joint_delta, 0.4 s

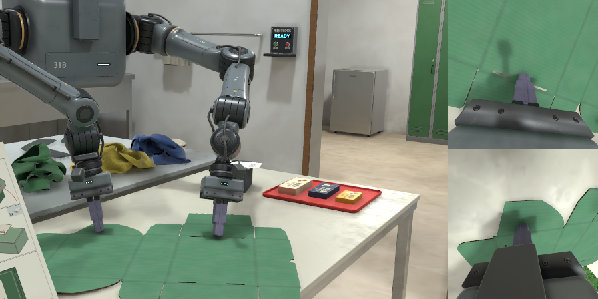R joints 91 31 -125 115 -51 -26 18, 420 -142 17, 24 6 -97, 50 85 18, 0. L joints 77 21 -102 69 -46 -5 -72, 619 56 20, 26 -31 -92, -50 -85 15, 0. Torso joints 399. Base. Camera 1585 -776 465, -74 65 -19, 65 76 3

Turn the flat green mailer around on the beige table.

R494539502489542526304500 L474602521681484359661500 T497 B500500500
